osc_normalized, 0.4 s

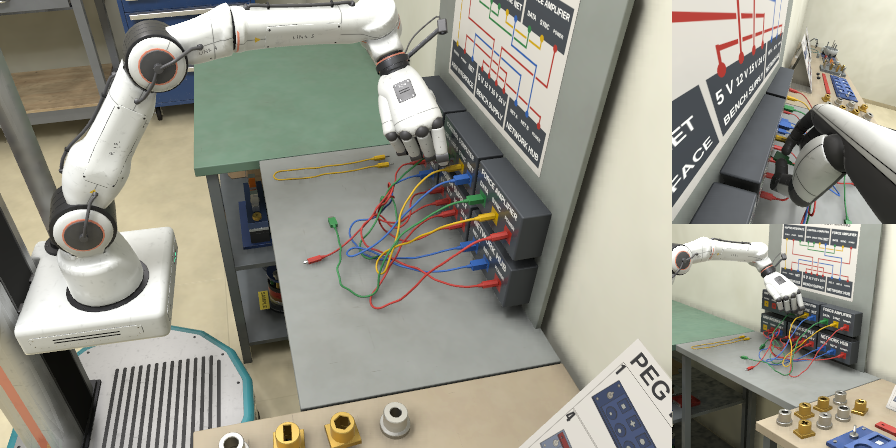R 769 -24 165, 37 0 -93, -8 -100 -3, 1, tips 27 51 155, 26 81 157, 9 65 87, -14 62 78, -32 60 70. Base. Camera 428 -953 775, 11 78 -62, 99 -16 -3

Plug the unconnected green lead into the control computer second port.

[-0.016, 0.004, -0.007, 0.025, -0.055, 0.139, 1.00, 0.000, 0.000, 0.000, 0.000, 0.000, 0.000, 0.000, 0.000, 0.000, -0.002, -0.006, 0.009, 0.000, 0.000, 0.000, 0.000, 0.000, 0.000]
